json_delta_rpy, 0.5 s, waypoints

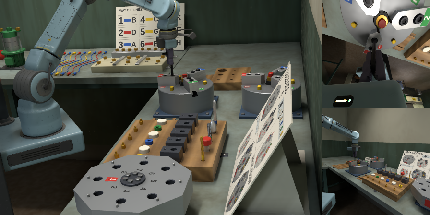R 546 -124 185, 0 1 -100, -7 -100 -1, 7. Base. Camera -163 -1643 622, 37 86 -35, 90 -42 -9

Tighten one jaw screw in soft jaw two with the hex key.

{"arm": {"position": {"x": 0.1, "y": 0.7, "z": -3.1}, "rotation": {"roll": -0.3, "pitch": 0.0, "yaw": -2.7}, "grip": 0.00}, "base": {"forward": -0.3, "left": -0.3, "turn_left": 0.0}}
